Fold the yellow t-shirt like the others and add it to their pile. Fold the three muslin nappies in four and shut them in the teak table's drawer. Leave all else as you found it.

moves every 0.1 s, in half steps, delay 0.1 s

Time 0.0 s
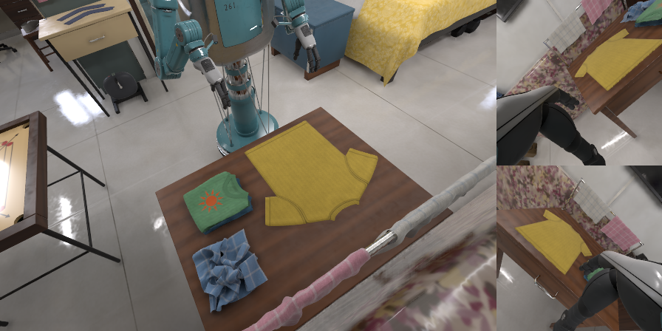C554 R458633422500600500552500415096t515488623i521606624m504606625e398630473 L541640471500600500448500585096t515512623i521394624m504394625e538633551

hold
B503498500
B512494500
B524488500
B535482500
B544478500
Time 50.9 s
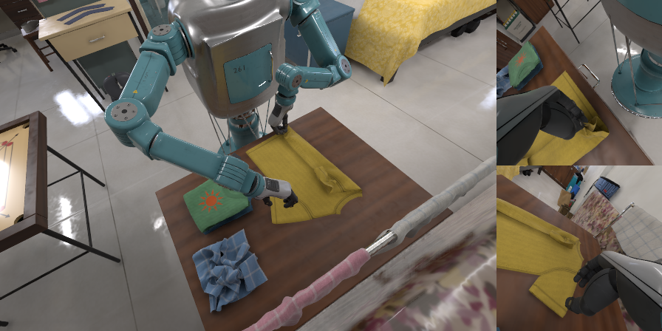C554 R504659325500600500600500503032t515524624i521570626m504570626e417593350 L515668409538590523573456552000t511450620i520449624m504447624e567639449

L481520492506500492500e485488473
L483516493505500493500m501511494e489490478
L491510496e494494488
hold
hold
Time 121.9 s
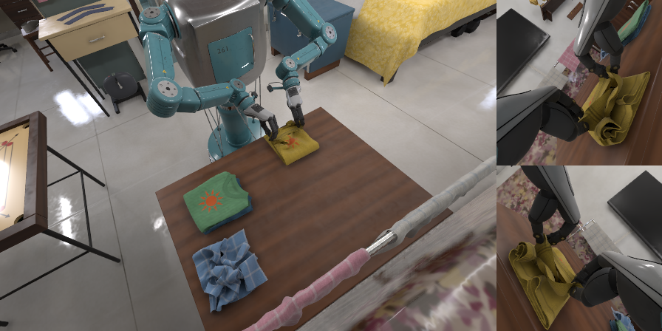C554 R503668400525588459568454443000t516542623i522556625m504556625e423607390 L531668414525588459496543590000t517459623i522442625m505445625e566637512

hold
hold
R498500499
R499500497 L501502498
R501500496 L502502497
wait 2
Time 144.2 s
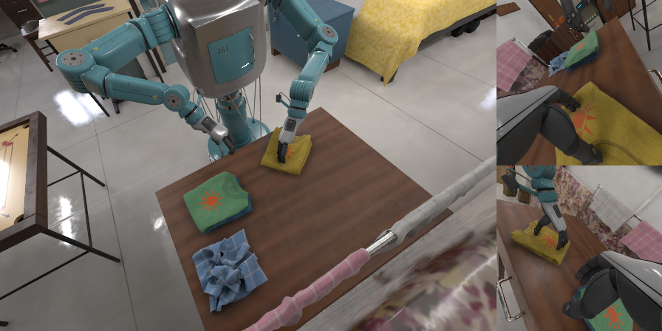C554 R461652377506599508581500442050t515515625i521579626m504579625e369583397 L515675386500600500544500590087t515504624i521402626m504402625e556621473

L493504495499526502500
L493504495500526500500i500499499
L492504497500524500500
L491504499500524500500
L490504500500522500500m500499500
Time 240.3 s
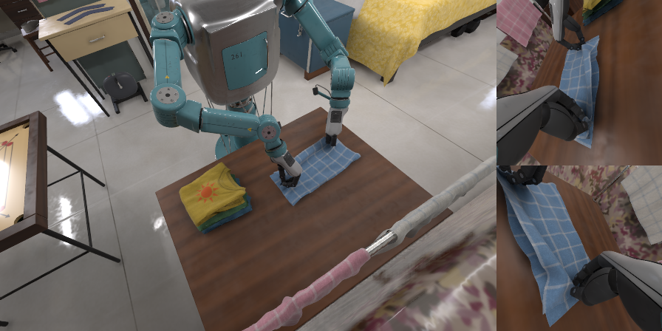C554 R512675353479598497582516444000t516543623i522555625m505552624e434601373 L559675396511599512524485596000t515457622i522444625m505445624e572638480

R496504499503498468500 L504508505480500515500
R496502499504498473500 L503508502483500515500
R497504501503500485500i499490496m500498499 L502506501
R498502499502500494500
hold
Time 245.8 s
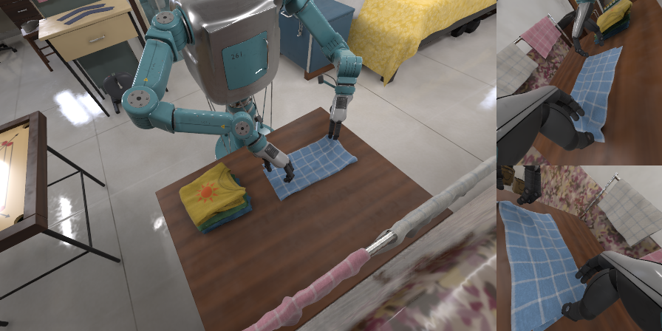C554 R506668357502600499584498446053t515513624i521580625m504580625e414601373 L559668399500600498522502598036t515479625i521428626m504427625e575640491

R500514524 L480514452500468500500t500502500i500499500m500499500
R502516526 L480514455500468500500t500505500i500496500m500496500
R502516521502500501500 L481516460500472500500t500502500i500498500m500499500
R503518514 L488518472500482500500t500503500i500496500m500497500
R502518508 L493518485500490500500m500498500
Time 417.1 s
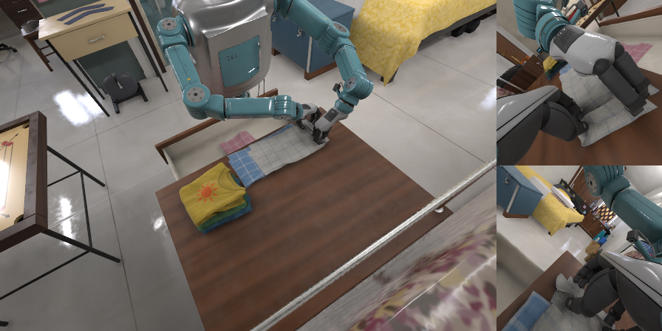C554 R541675419517598510584480551031t515522624i521568625m504568625e443623402 L550676398500600500585500552000t516457622i521443624m505445624e568622478

R507502505t500490501i500505500m500505500
R505502503i500504500e506494499
R505502503t500491500i500505500m500505500 Le503492499
R506502502m500504500
R505502503
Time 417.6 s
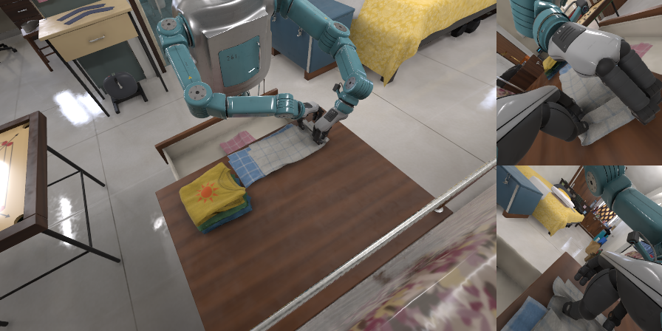C554 R542675420517598510584481551047t515513624i521576625m504576625e445622403 L550676398500600500585500552000t516457622i521443624m505445624e568621478

R505502503t500497500
Rt501499500
R502502501t501501500
Rt501502501
R502502501t501503501
Rt500504501
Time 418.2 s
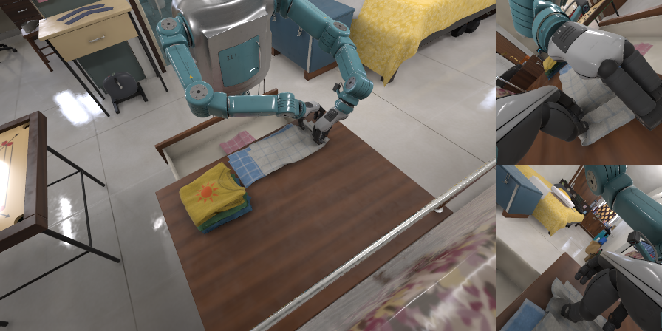C554 R543674421516598510584481551051t515511624i521577625m504577625e446621403 L550676398500600500585500552000t516457622i521443624m505445624e568621478

Rt500505500
hold
Rt500504500
Rt500503500
hold
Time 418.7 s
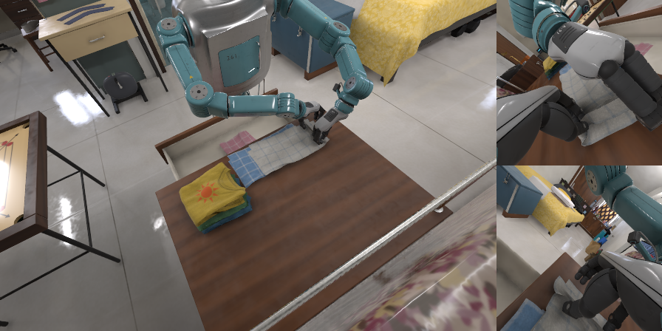C554 R543674421516598510584481551046t515516625i521577625m504577625e446621403 L550676398500600500585500552000t516457622i521443624m505445624e568621478

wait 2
R500504500498500503500m500499500
R498506499493500510500t500501500m499500500
R498506499490500515500i500499500m500499500
R497508498489500516500i499500500
R498506499490500518500i500498500m500498500
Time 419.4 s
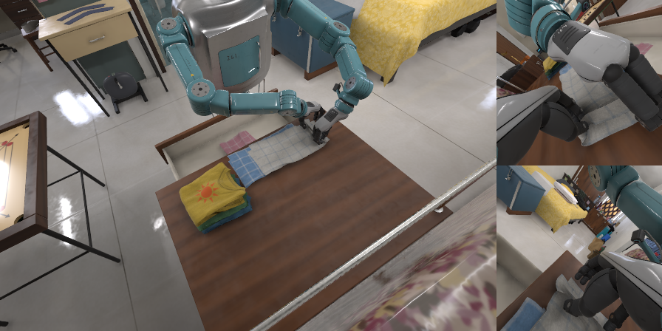C554 R543675420510599506585488552042t515520624i521577625m504577625e448619403 L550676398500600500585500552000t516457622i521443624m505445624e568621478

R498506499493500514500i500499500m500499500
R498504499494500508500t500498500
Rt500497500
hold
hold
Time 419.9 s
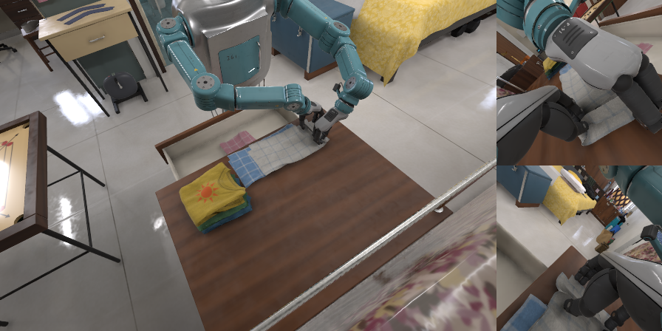C554 R542676420500600500585500552041t515519624i521576625m504575625e452616404 L550676398500600500585500552000t516457622i521443624m505445624e568621478

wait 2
Rt500501500i500498500m500498500
R498502499t500504500m500499500
R497502498t500502500m500498500
Rt500504500i500497500
R498502499t501511498i500493499m500496499
R497502498t501518496i500489498m500494498
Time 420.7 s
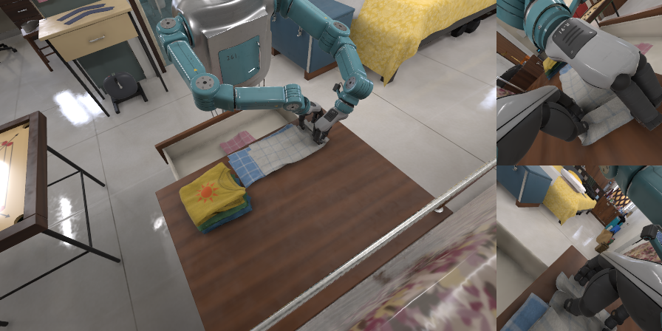C554 R541676420500600500585500552038t515521624i521573625m504573625e452616404 L550676398500600500585500552000t516457622i521443624m505445624e568621478

Rt501517496i500489498m500493499
R498500499t501511497i500492498m500494499
R498498499t500507499i500494499m500494500
R497500498i500496499
Ri500497500m500497500
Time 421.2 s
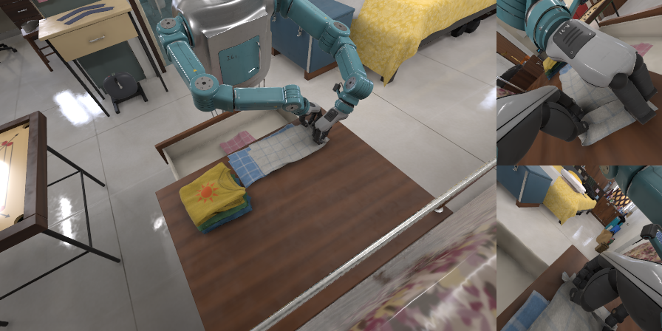C554 R541676419500600500585500552006t517540620i521559623m504564624e451616404 L550676398500600500585500552000t516457622i521443624m505445624e568621478

R498500499t500500501i500499501m500498500
R498500499t500497501i500500501
R497500498t499496502i500501501m500499501
Rt499495502i500502501m500500501
R497500498t499492502i500504501m500501501
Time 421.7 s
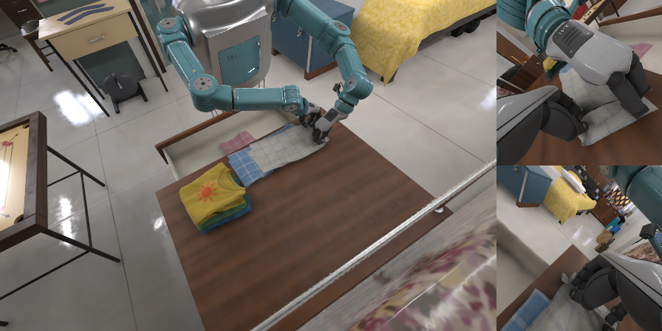C554 R540676419500600500585500552005t516539622i521558624m504561624e451616403 L550676398500600500585500552000t516457622i521443624m505445624e568621478

Rt499494502i500503501
R497500498t500497502i500500501m500499501
Rt501505499i500497499m500499499
R497502498t501513496i500492497m500496498
R497502498t502518494i499489496m500494498
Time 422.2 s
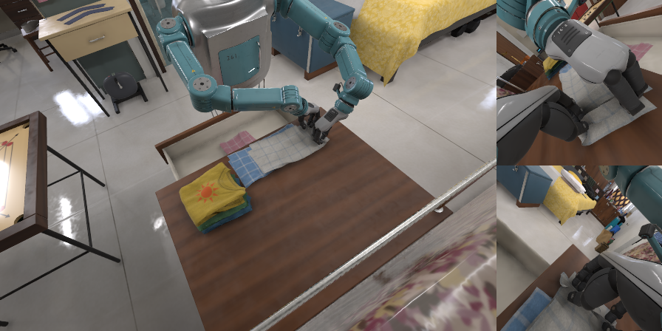C554 R539676418500600500585500552011t515534624i521560625m504561625e450616403 L550676398500600500585500552000t516457622i521443624m505445624e568621478

R497500498
R497500498t501511496
hold
Ri500492497m500496498
hold
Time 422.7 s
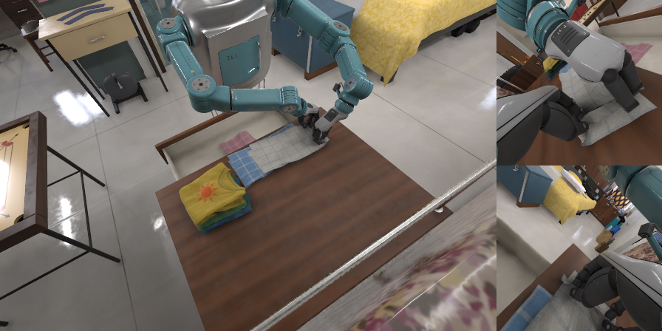C554 R539676418500600500585500552000t516542622i520557624m504557624e449616403 L550676398500600500585500552000t516457622i521443624m505445624e568621478

hold
Rt501511496
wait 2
R497494501i500491497 L498494499
R496486499 L497486498
R495478497 L495478497
R495474497t501512495 L494474498
R494472498 L494472498
R494470498e494478491 L493472495
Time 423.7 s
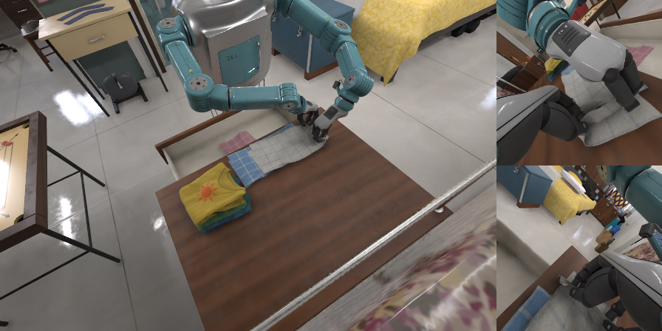C554 R538672417500600500585500552000t516542623i521556624m504557624e448614402 L549672397500600500586500552000t516457622i521443624m505445624e569619478

R495470497 L493474495
R495472497 L492474497
R494476498 L494478498
R494480498 L496482499
hold
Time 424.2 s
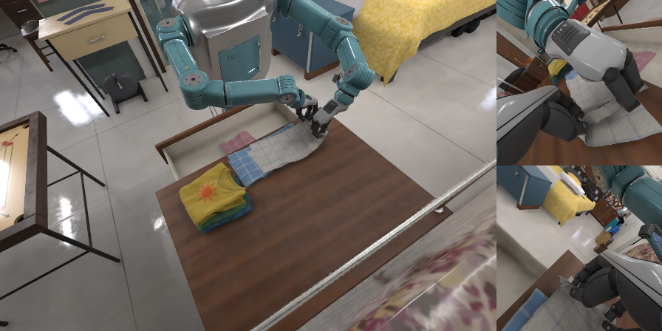C554 R536665417501600500585500552000t516542622i521556624m504557624e446609400 L548665397500600500585500552000t516457622i521443624m505445624e570616477

L500496500
hold
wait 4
R500506500501500498500 L500508500
R500512500503500495500 L502514501
R499520497506500492500 L503520499
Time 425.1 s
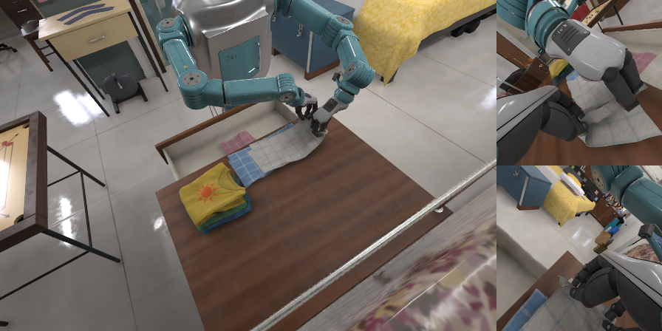C554 R536664417501600500585499552000t516542622i521556624m504557624e445609399 L548664397500600500585500552000t516457622i521443624m505445624e570616477

R499524497508500488500 L504524501
R499526497509500487500 L504528501
R499526497509500487500 L503528502
R499526497506500487500 L503526502
R499526497505500489500 L504524501
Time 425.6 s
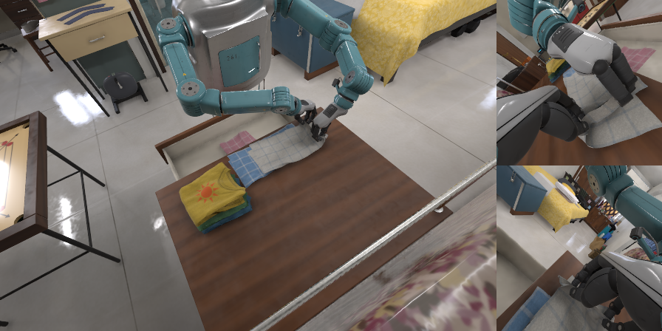C554 R536670417511599507585487552000t516542622i521557624m504557624e441617400 L548670397500600500585500552000t516457622i521443624m505445624e569619477

R499522497507500490500 L504522501
R498518499506500492500 L503518499
R500510500t500507498i500494498m500498500
Rt499498500i499500500m500502501 L500502500
Rt499491502i500504501m500504501
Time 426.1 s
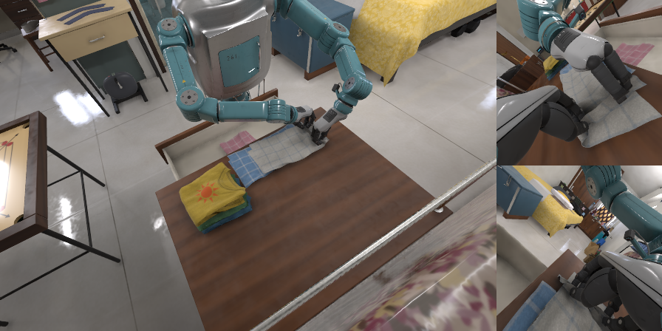C554 R536675416519598511583478551000t516542622i521557624m504557624e438624401 L549675397500600500585500552000t516457622i521443624m505445624e567621477

Rt499490502i500505501m500504501
hold
Rt500496500i500503500m500502500
R502500501t500496500i500503500m500503500
R503500502t500497500
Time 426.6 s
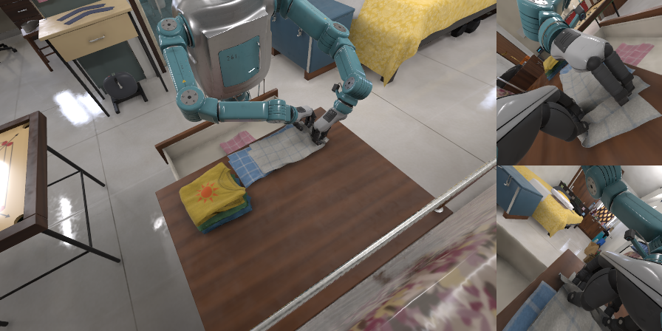C554 R536675416519598511583478551014t515532624i521562625m504561625e438624401 L549675397500600500585500552000t516457622i521443624m505445624e567621477

R505500503t500495500i500504500m500505500
R505500503m500503500
R505498503t500493500i500505500m500505500
R505498503i500503500m500502500
R505500503t501491500i500506500m500506500
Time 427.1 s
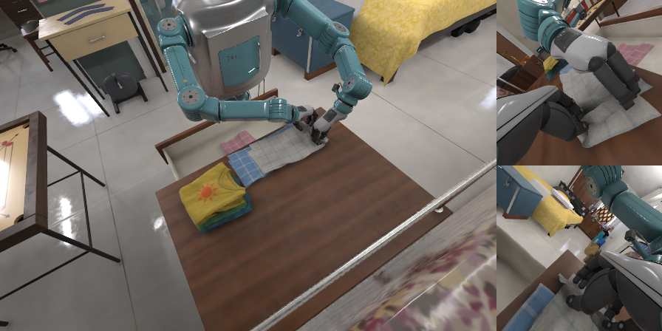C554 R537675417519598511583478551026t515526624i521567625m504567625e439623401 L549675397500600500585500552000t516457622i521443624m505445624e567621477

R505500503t500496500i500503500m500503500
R505498503t500493500i500506500m500506500e506494499
R505498503e506492499
R508498503t501495500i500503500
R507500505
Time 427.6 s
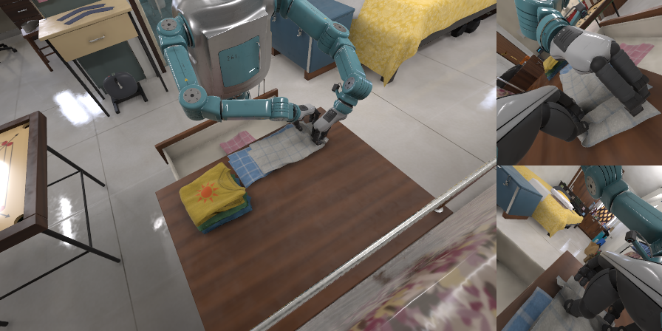C554 R539675418518598511583479551042t515518624i521575625m504574625e441622401 L549675397500600500585500552000t516457622i521443624m505445624e567621477

R507504505494500508500t500500501
R505508503490500518500t500502500
R505510503487500523500t500503500
R503510502485500521500
R503510502488500518500t500502500
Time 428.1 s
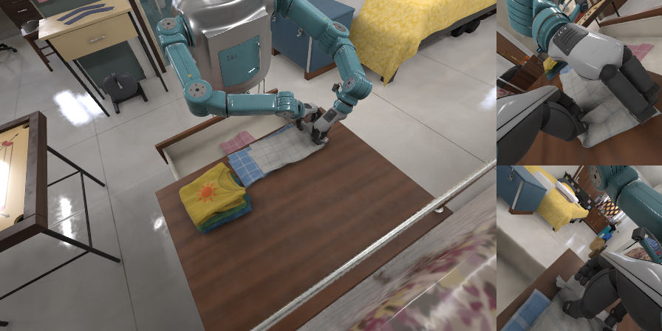C554 R540675419508600505585490552044t515517624i521575625m504575625e447618402 L549675397500600500585500552000t516457622i521443624m505445624e567621477

R502508501491500513500t500502500
hold
hold
Rm501500500
Rt500499500
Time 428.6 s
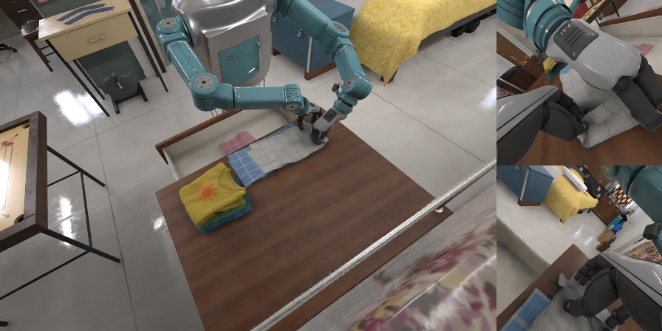C554 R540676419499600499585502552041t515519624i521575625m504575625e451615404 L549675397500600500585500552000t516457622i521443624m505445624e567621477

R500504500499500502500
Ri500500501m500500501
hold
R498506499t500504500i500499500m500499500
Rt501513498i500492499m500496499
R497506498t501520496i500488497m500493498
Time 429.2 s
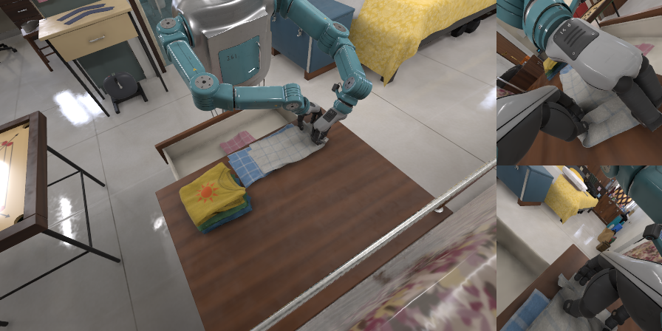C554 R540676419499600499585502552041t515519624i521574626m504574625e452615404 L549675397500600500585500552000t516457622i521443624m505445624e567621477

R495506497t502524493i499484496m500491498
R495504497t501517495i499488497m500492498
R497502498t500504500i500496500m500496500
R497500498t499497502i500500501m500499501
R497500498t499491503i501504501m500502501
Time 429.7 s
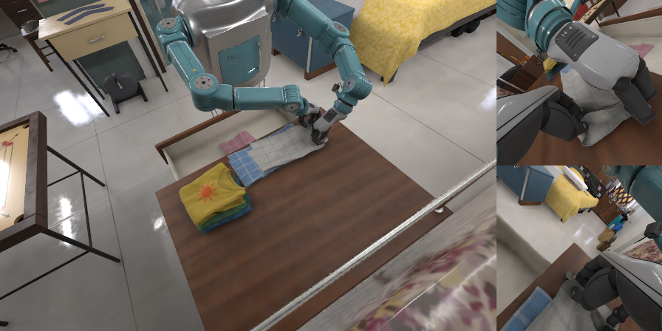C554 R539677418498600498585502552004t517543619i520559622m504564623e451615403 L549675397500600500585500552000t516457622i521443624m505445624e567621477

R497502498t499486504i501507503m500503502
R497502498t499486504i501508503m500503502
R497502498t499492502i500505502m500501502
R497504498i500504501
Ri500504501m499500501
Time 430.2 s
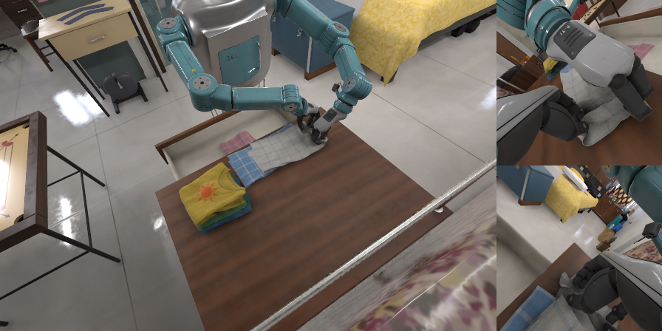C554 R539676418498600498585502552023t515528624i521564625m504566625e450615403 L549675397500600500585500552000t516457622i521443624m505445624e567621477

R497506498
hold
Ri500503500
hold
hold
hold
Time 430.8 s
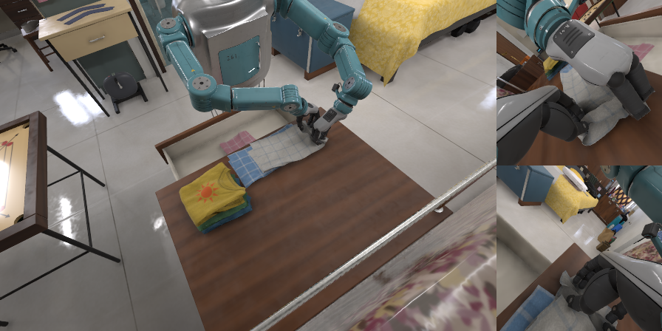C554 R538676418499600498585502552025t515527624i521568625m504566625e450615403 L549675397500600500585500552000t516457622i521443624m505445624e567621477

hold
Rm501500500
Rt500501500m500499500
R497506498t501510498i500494499m500496499
Rt502519495i500488497m500493498
Rt502524492i499484495m501491497
Ri499488496m500493498
R498500499t501509497i500493498
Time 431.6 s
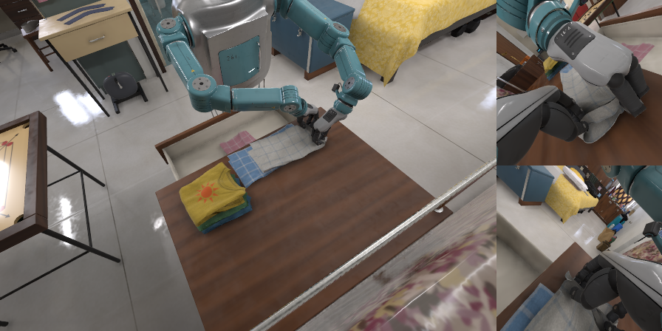C554 R538677417498600498585502552001t517543620i520558623m504559623e450615403 L549675397500600500585500552000t516457622i521443624m505445624e567621477

R497500498t501510496i500491497m500496499
R495502497t501509497i500492498
R497502498t501510496i500490497m501495499
R497502498t500509497i500491497
Rt501513495i499488496m500494498
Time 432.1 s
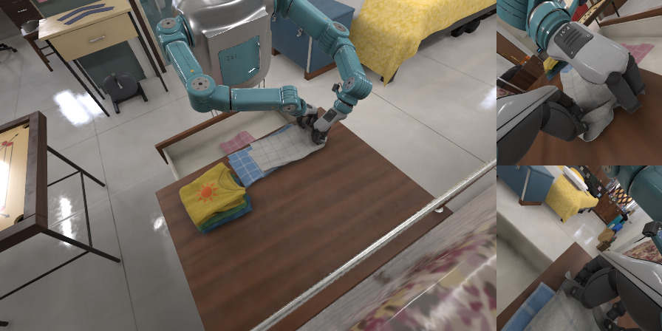C554 R537676417498600498585502552000t517543621i521558624m505558624e449615402 L549675397500600500585500552000t516457622i521443624m505445624e567621477

R497502498t501515494i499487496m500493498
R497502498i499487495
Rt501516493i499486495m500493497
R497504498t501517493m500492497
hold
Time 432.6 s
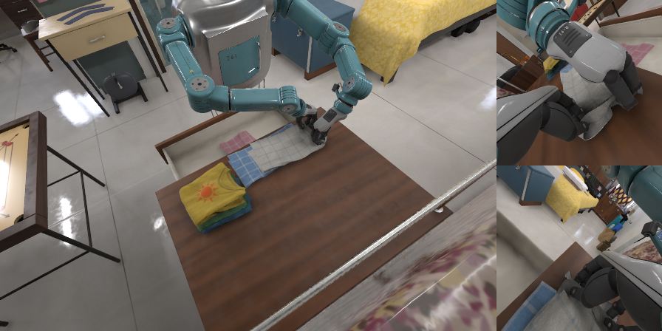C554 R537676417498600498585502552000t517543622i520558624m504557625e448615402 L549675397500600500585500552000t516457622i521443624m505445624e567621477

Ri500485494
Rt501518492
Rm501492496
Rt501518492
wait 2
R498494499 L498492499
R497482498e495484494 L497480498
R497468498501500498500e491478492 L495470497
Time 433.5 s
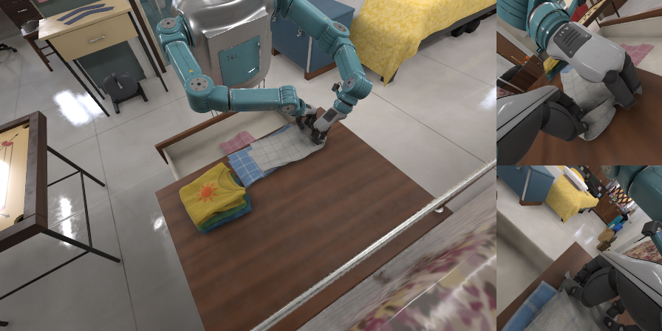C554 R536675416498600498585503552000t517543622i522558625m505556625e448615402 L549674397500600500585500552000t516457622i521443624m505445624e567621477

R496462499e490478490 L492466497
R494460498501500498500e490480490 L491466496
R494462498504500498500e488482492 L492466497
R495464497 L492468497
R496472499 L494476498
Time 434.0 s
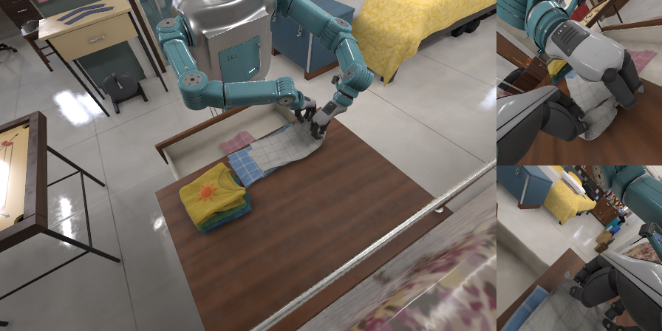C554 R535666416500600500585500552000t517543622i522558625m505556625e445609399 L547665396500600500586500552000t516457622i521443624m505445624e569617477

R497486501500500500500 L498488499
L500496500
hold
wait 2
R495490497 L493490495
R488480492 L487480491
